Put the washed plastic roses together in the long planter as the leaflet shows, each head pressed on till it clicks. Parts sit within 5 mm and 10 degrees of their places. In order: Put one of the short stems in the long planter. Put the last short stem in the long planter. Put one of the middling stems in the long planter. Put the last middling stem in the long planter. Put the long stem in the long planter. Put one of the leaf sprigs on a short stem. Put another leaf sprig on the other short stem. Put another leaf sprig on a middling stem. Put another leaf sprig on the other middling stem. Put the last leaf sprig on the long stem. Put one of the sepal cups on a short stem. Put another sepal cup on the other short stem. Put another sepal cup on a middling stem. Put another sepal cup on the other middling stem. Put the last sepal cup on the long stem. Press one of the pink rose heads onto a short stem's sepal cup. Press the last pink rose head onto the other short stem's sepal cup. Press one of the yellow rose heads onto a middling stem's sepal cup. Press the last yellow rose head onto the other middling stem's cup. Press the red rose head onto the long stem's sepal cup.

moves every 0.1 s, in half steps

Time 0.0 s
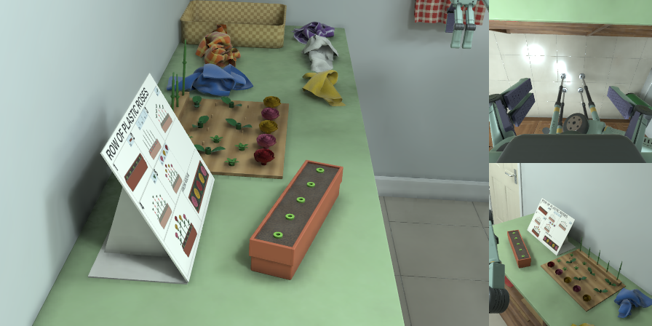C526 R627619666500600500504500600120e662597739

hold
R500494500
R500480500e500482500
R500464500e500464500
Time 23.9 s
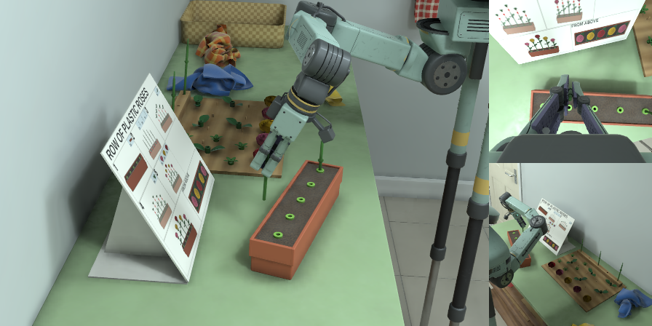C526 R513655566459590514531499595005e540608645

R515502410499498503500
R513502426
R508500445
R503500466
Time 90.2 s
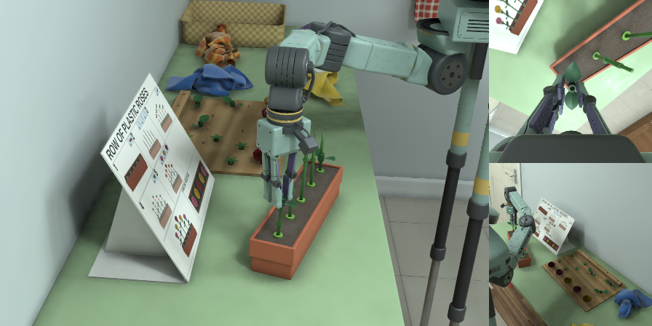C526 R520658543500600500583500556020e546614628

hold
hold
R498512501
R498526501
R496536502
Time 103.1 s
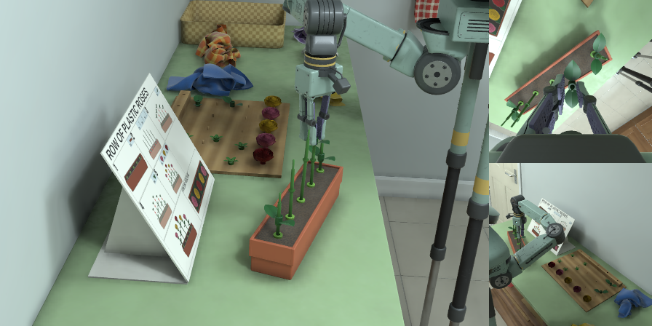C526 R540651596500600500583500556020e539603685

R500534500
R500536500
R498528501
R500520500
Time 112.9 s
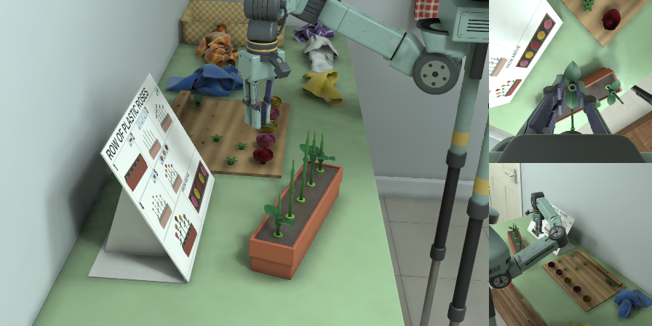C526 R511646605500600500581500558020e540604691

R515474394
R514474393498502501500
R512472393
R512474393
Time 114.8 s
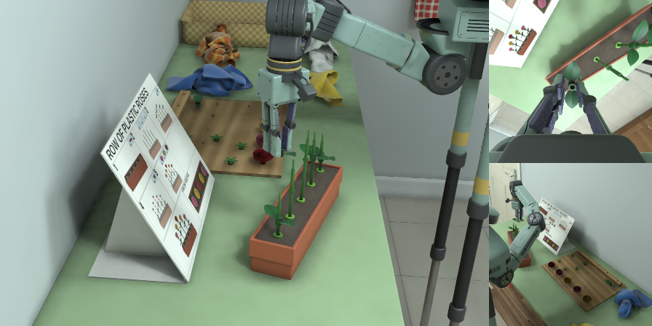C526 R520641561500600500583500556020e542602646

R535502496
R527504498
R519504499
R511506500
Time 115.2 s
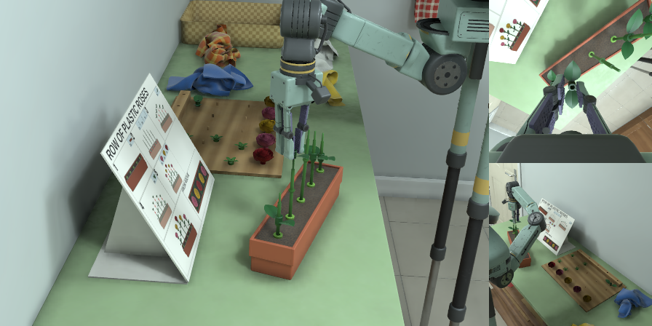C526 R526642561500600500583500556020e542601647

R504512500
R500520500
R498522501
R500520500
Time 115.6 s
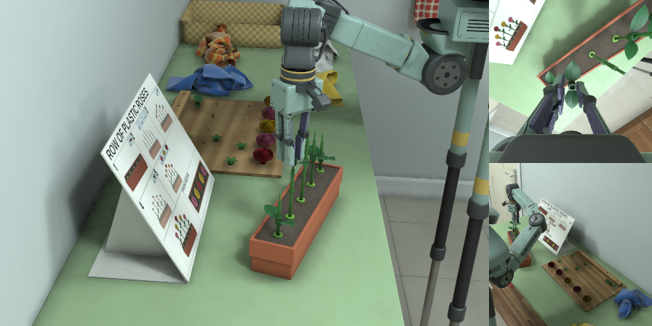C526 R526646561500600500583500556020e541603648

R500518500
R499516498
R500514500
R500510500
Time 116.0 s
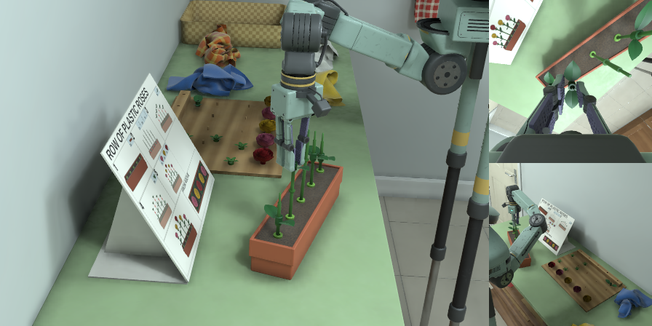C526 R526648561500600500583500556020e541604648

hold
hold
hold
R498502501
R498496501
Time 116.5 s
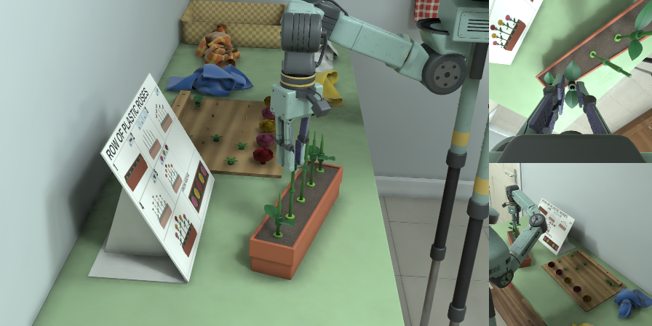C526 R526648561500600500583500556020e541604648

R500496500
hold
R500500500
R500502500
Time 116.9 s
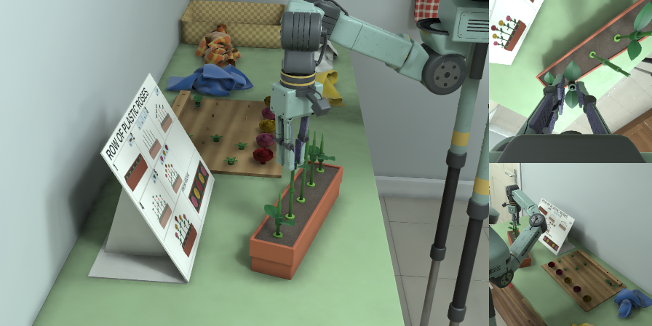C526 R526648561500600500583500556020e541604648

R500504500
R500506500
R500506500
R500506500
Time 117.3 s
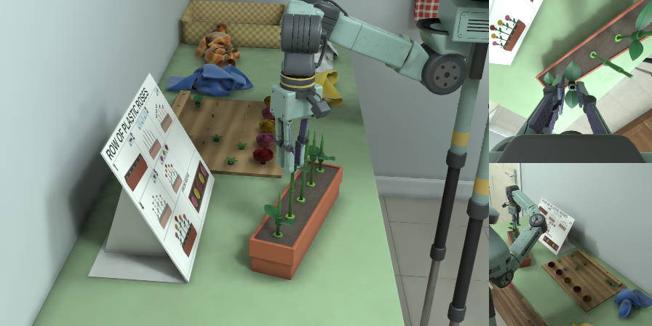C526 R526649561500600500583500556020e541604648

hold
hold
hold
R500514500
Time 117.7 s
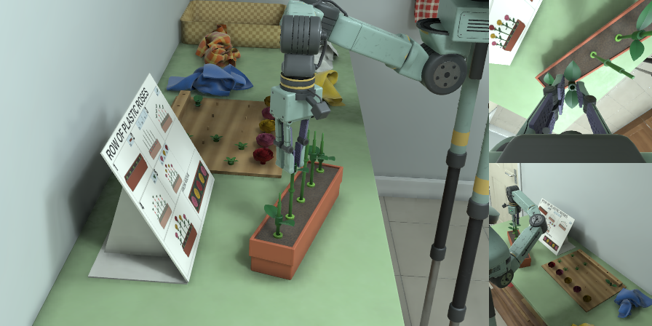C526 R526649561500600500583500556020e541604649

R500528500
R500536500
R500536500
R500530500
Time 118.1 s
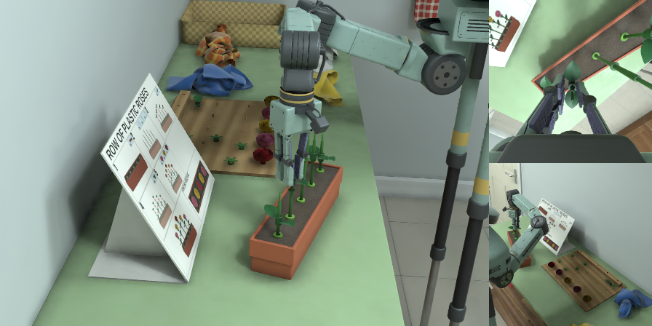C526 R526657561500600500583500556020e539607649

R500522500
R498512501
R500506500500500500512
hold
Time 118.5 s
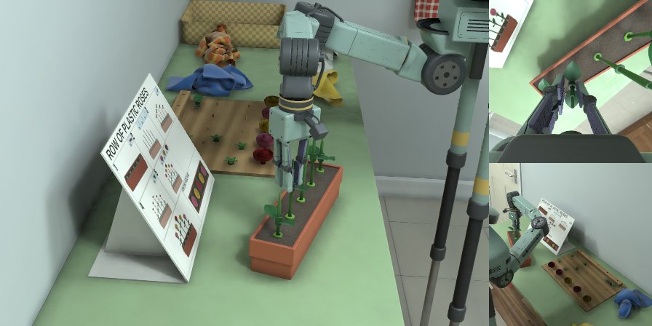C526 R526659561500600500583500556023e539609650

hold
hold
hold
hold
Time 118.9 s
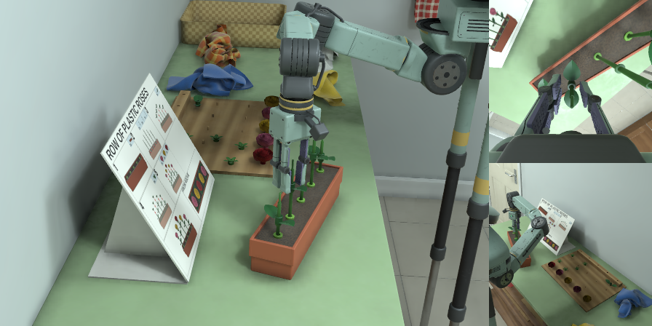C526 R526659561500600500583500556032e539609650

hold
hold
R500474500
R500446500
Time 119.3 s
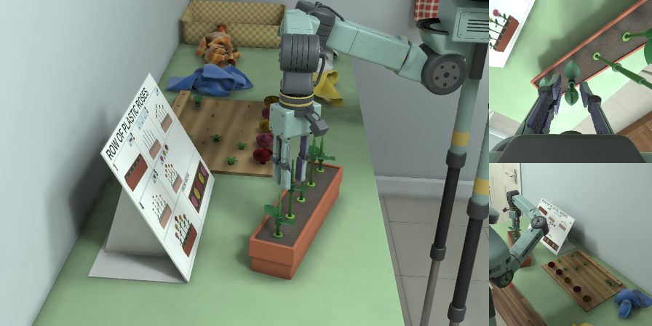C526 R526656561500600500583500556032e539608649

R500426500
R498426505500502500500
R492446523500514500500
R487472542500524500500
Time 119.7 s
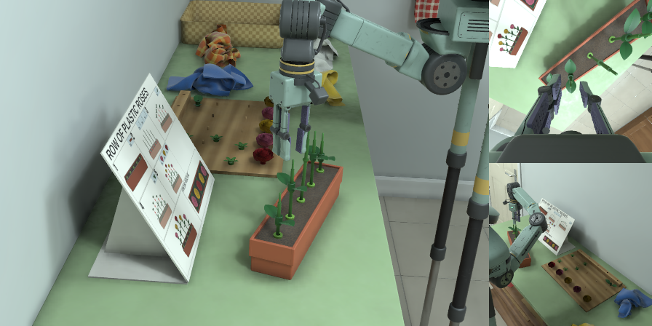C526 R525642564500600500586500550032e542601650

R482494557500532500500
R479508565500538500500
R480514567502538499500
R480514567501538497500
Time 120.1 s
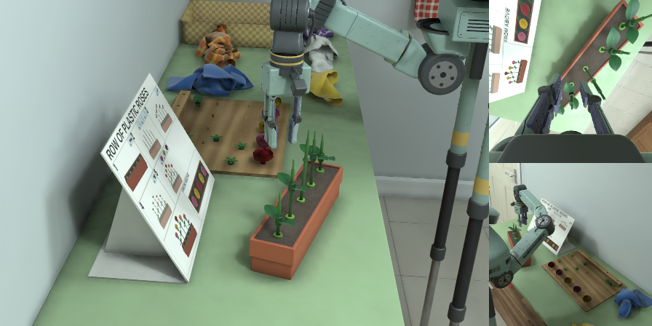C526 R521644578500600500597500525032e540599663

R479514565499538498500
R479514565500538500500e490518560
R481514564502536499500e493518557
R480516567502538499500e501508560
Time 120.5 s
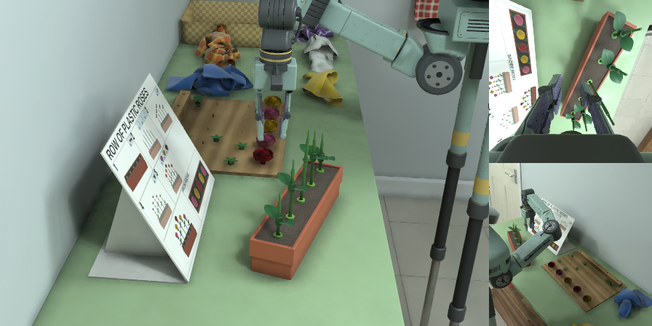C526 R517647592500600500600500497032e539602677

R479512565500538500500
R479512565500538500500
R480514567502538499500
R480514567502538499500
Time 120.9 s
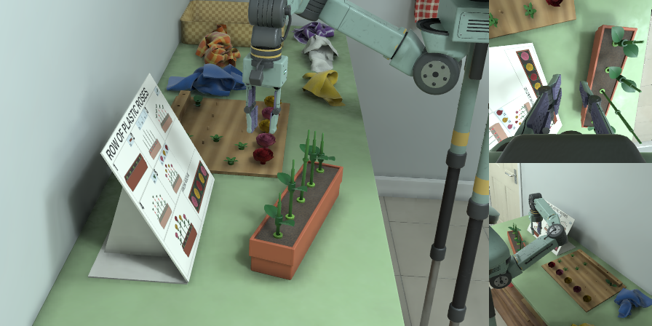C526 R513650605500600500596500472032e541601690

R480514567500538500500
R480514567500538500500
R481514564500536500500e506524552
R481514564500536500500e503534550
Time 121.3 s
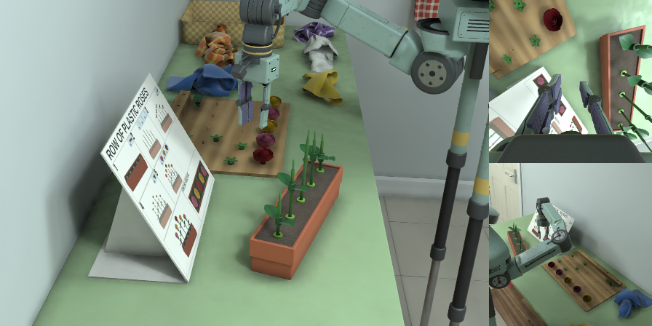C526 R508653621500600500582500443032e543603702

R479514565500538500500
R479514565502538499500
R481514564502536499500
R481514564500536500500
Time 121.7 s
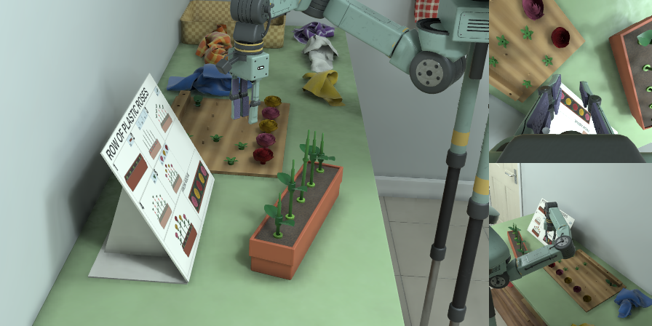C526 R504656633500600500565500424032e547605712

R478514567500538500500
R479514565500538500500
R479514565500538500500
R480514567500538500500
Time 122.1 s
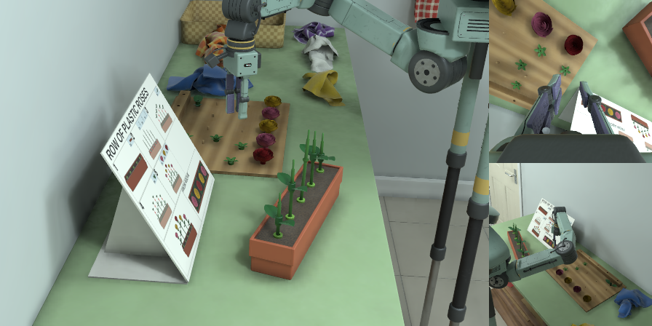C526 R500659648500600500541500409032e552606721

R480514567502538499500
R481514564502538499500
R479512565500538500500
R480514567500538500500
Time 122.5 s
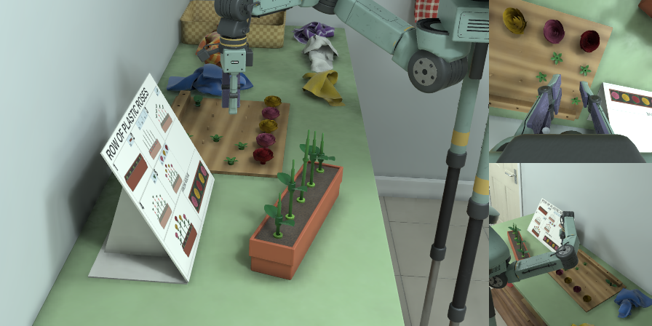C526 R495662664500600500510500400032e557606728

R480514567500536500500
R479514565501536502500
R479514565501538502500
R479514565500538500500
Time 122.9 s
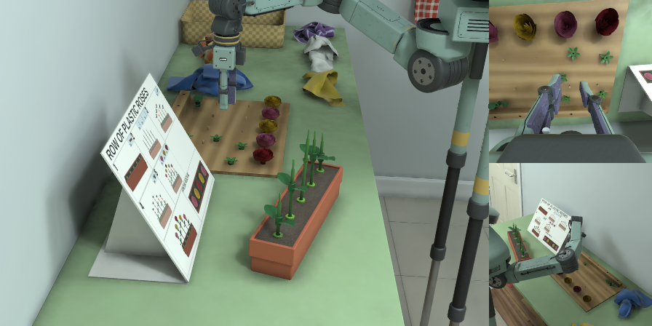C526 R490665678500600500481500402032e562607733

R481514564500538500500
R482514566502538499500
R481512564502536499500
R479514565500538500500
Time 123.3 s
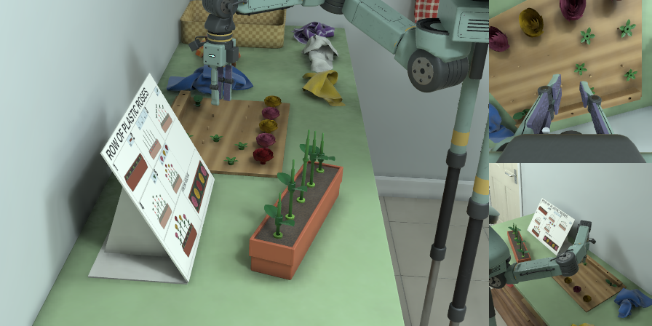C526 R486668693501600500454500411032e565608736

R479514565500538500500
R480514567501538502500
R481514564501536502500
R481514564500536500500
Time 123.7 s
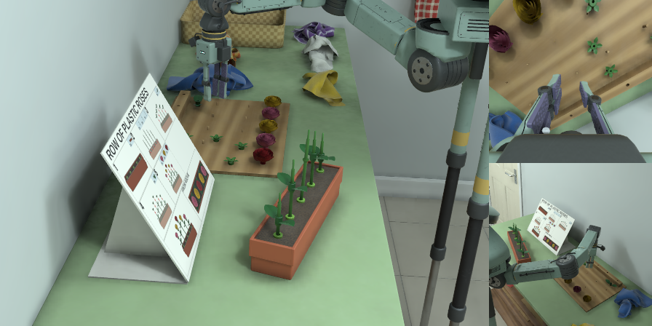C526 R482671707500600499431500428032e567610738

R479514565502538499500
R479514565503538501500
R481514564501536502500
R480514567500538500500
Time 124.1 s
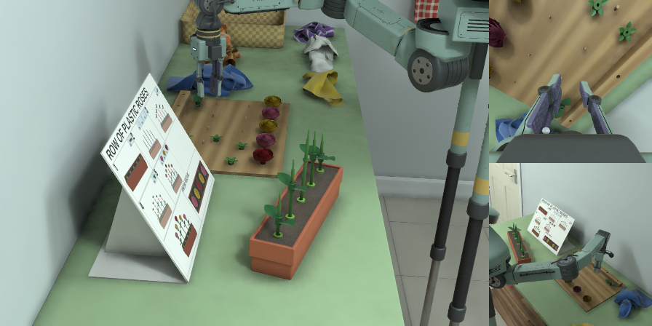C526 R478674720500600500415500447032e566612739

R479514565500538500500
R479514565503538501500
R481512564503538501500
R481514564500536500500
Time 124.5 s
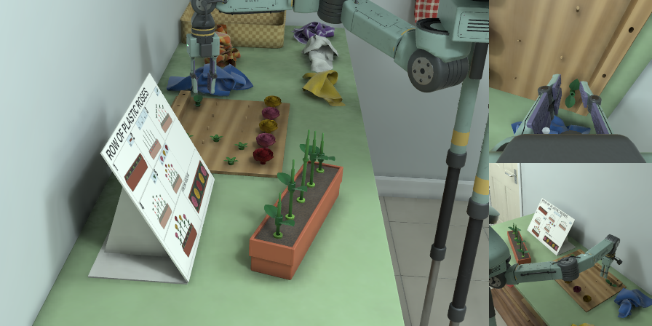C526 R473677736500600500403500477032e564615738

R482512557500532500500
R486510549503528501500
R490508534503520501500
R493504520501512502500
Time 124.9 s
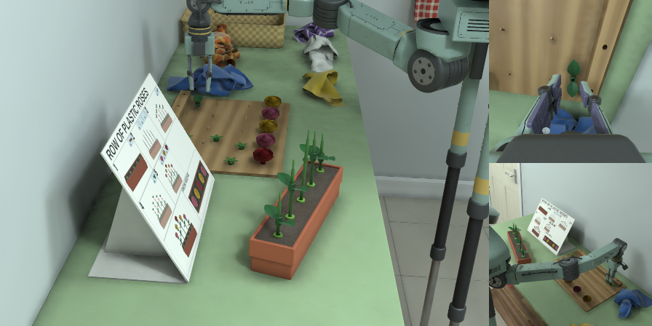C526 R471679744501600500400501494032e560619736

R495502509
hold
hold
hold
hold
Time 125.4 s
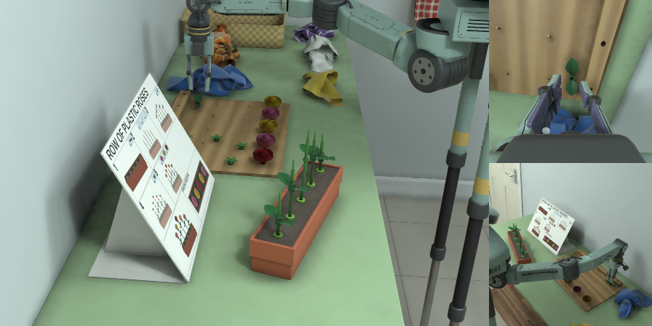C526 R470680746500600500400500496032e560619735

R501516502500500500497
R503532501
R502542499
R502544499
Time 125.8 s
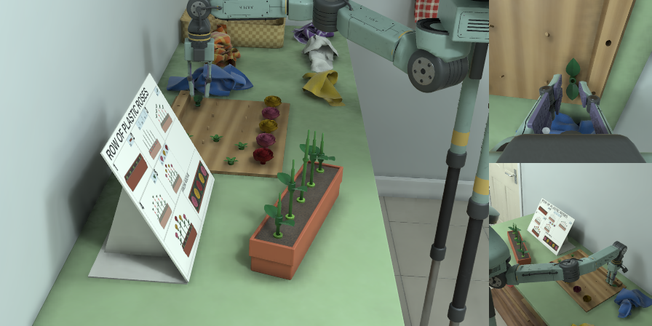C526 R470684746500600500400500496029e560621736

R500534500
R500522500
hold
R500504500
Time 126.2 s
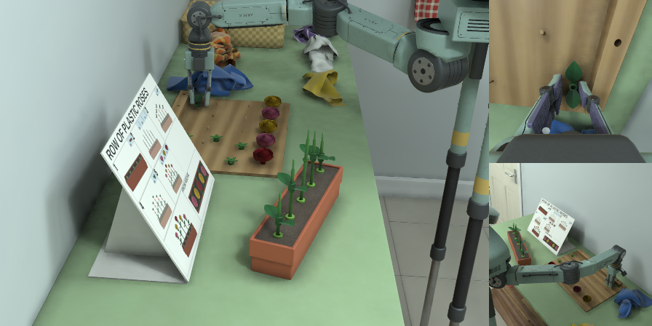C526 R470691746500600500400500496029e560624737

hold
R500500500500500500485
hold
hold
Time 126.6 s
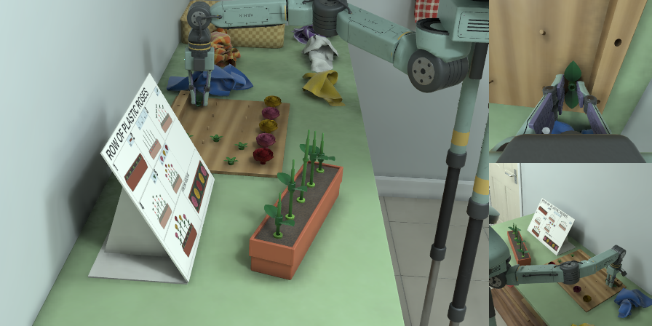C526 R470691746500600500400500496021e560624737

hold
hold
hold
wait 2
R500474496
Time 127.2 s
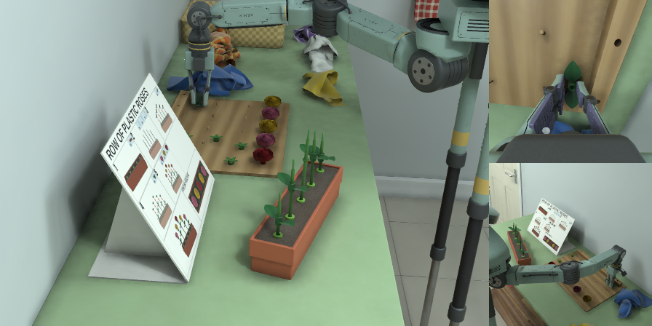C526 R470690746500600500400500496020e560624737

R504450488
R513440464500498500500
R524446436500494500500
R531456416499492498500
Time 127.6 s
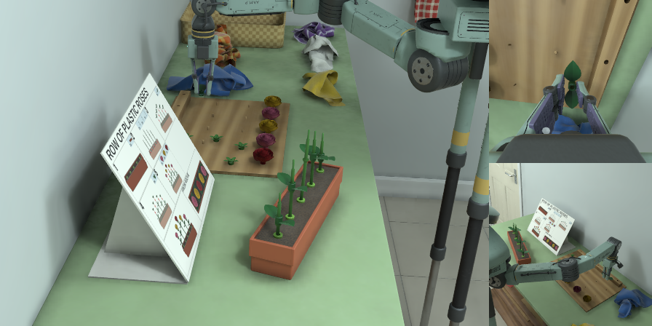C526 R474678735499600501400499493020e564616738

R533462407499492498500
R534466404499492498500
R533468402497490499500
R534468399497490499500e507480497
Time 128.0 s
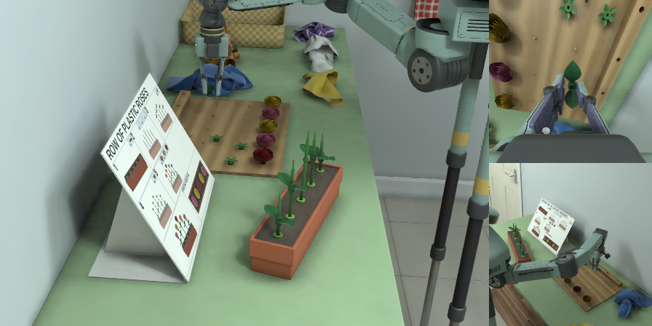C526 R481671714499600501401499487020e568608739

R536466399499490498500e500500500
R535466401499490498500e496498495
R535468401499492498500e491490489
R535468401499492498500e484502487
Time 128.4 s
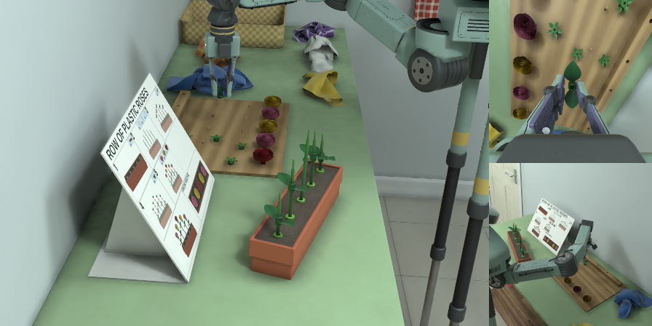C526 R489663693500600501402500480020e568606737

R534466399499490498500e480502482
R533468400497490499500e479490476
R533468402497492499500e479480470
R534468404500492500500e476482467
